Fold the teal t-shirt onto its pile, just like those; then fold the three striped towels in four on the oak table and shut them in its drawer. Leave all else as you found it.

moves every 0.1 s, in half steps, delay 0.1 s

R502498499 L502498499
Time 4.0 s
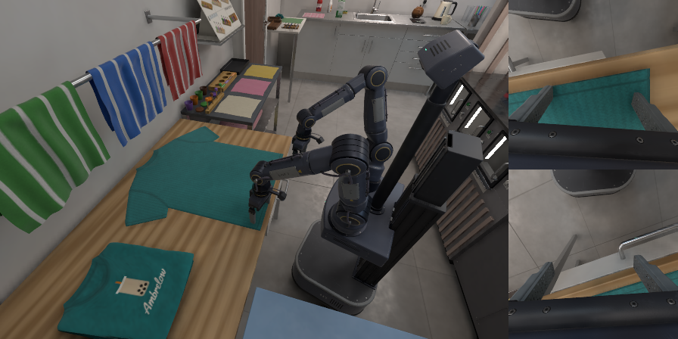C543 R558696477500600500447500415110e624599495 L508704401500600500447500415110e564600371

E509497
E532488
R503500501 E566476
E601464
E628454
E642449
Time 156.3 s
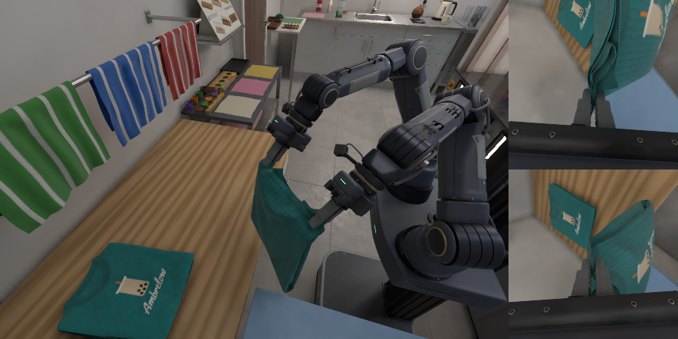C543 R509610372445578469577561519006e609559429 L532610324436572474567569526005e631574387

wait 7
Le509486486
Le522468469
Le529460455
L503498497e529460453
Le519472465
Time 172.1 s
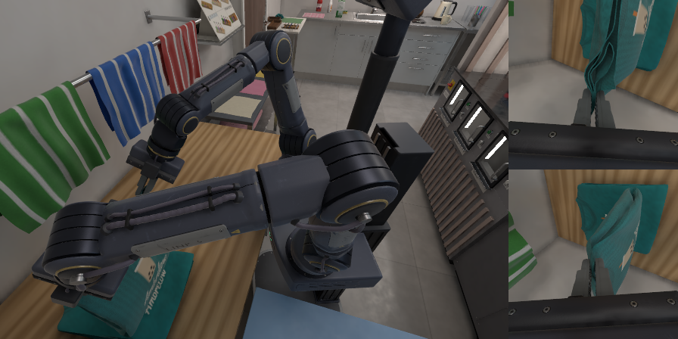C543 R432613348448582476585550487006e512551420 L424613293450586507585550487005e528550303

R547506497 L545504497
R542506499502502498500 L541504497
R538504498 L538504498
R532502498 L530502497
R526502499 L524502499
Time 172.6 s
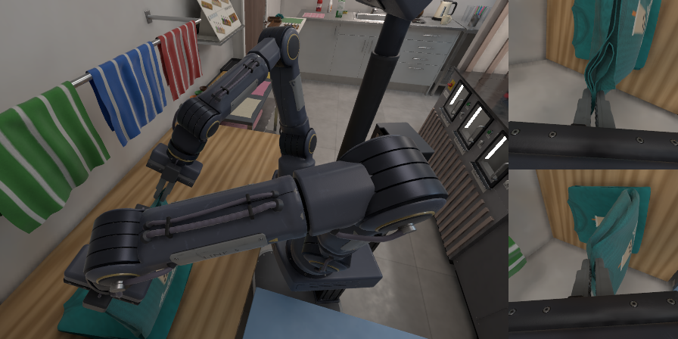C543 R442614347448583477586550486006e517549422 L434614292450586507585550487005e538550300

R516500502 L516500500
R508500503
hold
hold
L502498502
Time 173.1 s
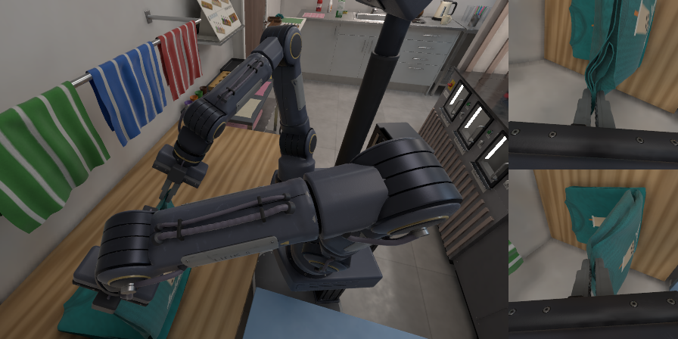C543 R445615346448583477586550486006e519548422 L436615292450587507585550487005e542550298

hold
hold
L502498500
hold
hold
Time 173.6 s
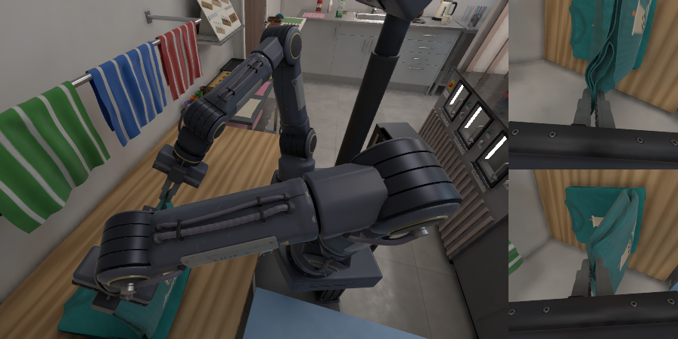C543 R445615346448583477586550486006e519548422 L436615292450586507585550487005e541550299

hold
hold
hold
hold
hold
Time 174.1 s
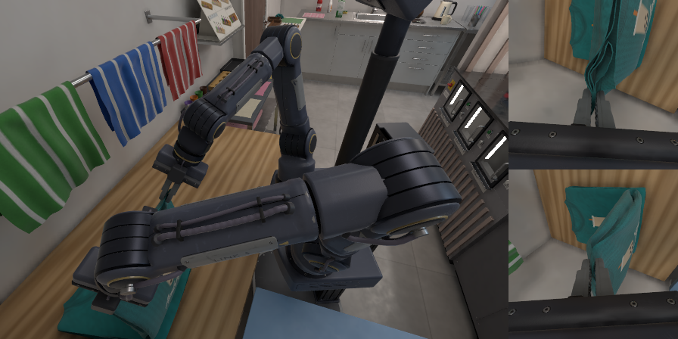C543 R445615346448583477586550486006e519548422 L436615291450587507585550487005e541550299

hold
hold
hold
hold
R515508496498498498500 L517506496500500498500
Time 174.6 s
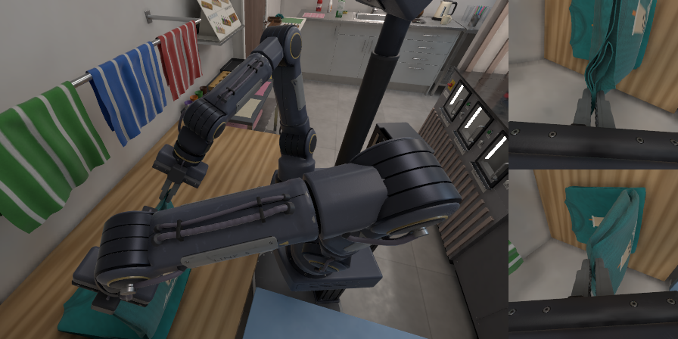C543 R445615346448583477586550486006e519548422 L436615291450587507585550487005e541550299

R527518491498498496500 L529516491500500496500
R525524491498498496500 L529524489499498494500
R513526495 L517526494
R490530503500498498500 L494528501
R473532507 L475530505500498498500
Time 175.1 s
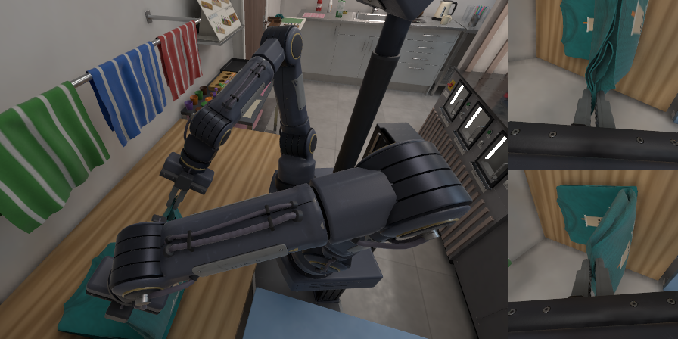C543 R448620345451584476587548487006e519548422 L440620290453588507587548487005e543550298

R465530508 L465530508
R463530510 L463530510
R463528510 L463528510500500502500
R463528510500500502500 L463528510500500504500
R465528510 L463528510
